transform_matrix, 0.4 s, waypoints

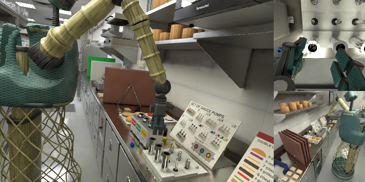R 699 -381 179, 0 0 -100, -3 -100 0, 62. Base. Camera 463 -1249 544, 12 97 -19, 99 -10 11
matrix: 1.000 -0.030 -0.003 0.699 -0.030 -1.000 0.002 -0.381 -0.003 -0.002 -1.000 0.179; gripper: 0.062
base: 0.000 0.000 0.000

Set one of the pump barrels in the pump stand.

matrix: 1.000 -0.030 0.002 0.697 -0.030 -1.000 0.003 -0.378 0.002 -0.003 -1.000 0.172
